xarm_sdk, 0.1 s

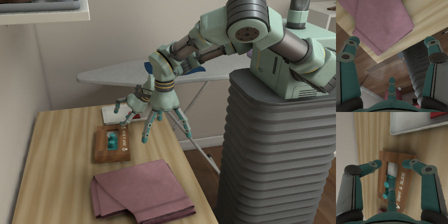R 627 -238 882, 58 -32 -75, -62 41 -67, 53, tips 0 -34 146, 29 17 146, -30 17 147. L 510 117 1019, 0 0 -100, 0 -100 0, 142, tips 0 82 147, 71 -41 147, -71 -41 147. Base. Camera 683 968 1568, -19 -85 -49, -98 21 1
right.set_servo_cartesian([626.8, -237.7, 881.8, -138.2, 2.2, -121.4])
right.set_gripper_position(315)
right.move_thumb(0.0, -34.3, 146.4)
right.move_index(29.2, 17.3, 146.2)
right.move_middle(-30.1, 17.3, 146.9)
left.set_servo_cartesian([510.3, 116.7, 1018.9, -179.9, 0.1, 0.0])
left.set_gripper_position(850)
left.move_thumb(0.0, 82.0, 146.6)
left.move_index(71.1, -41.1, 146.5)
left.move_middle(-71.1, -41.1, 146.5)
base.move(0.0, 0.0, 0.0)

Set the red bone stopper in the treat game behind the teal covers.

right.set_servo_cartesian([613.6, -264.5, 882.7, -138.4, 1.7, -133.9])
right.set_gripper_position(314)
right.move_thumb(0.0, -35.0, 146.4)
right.move_index(29.4, 17.6, 146.1)
right.move_middle(-30.7, 17.5, 147.1)
left.set_servo_cartesian([510.3, 117.0, 1018.9, -180.0, 0.0, 0.0])
base.move(0.1, -0.2, 0.0)
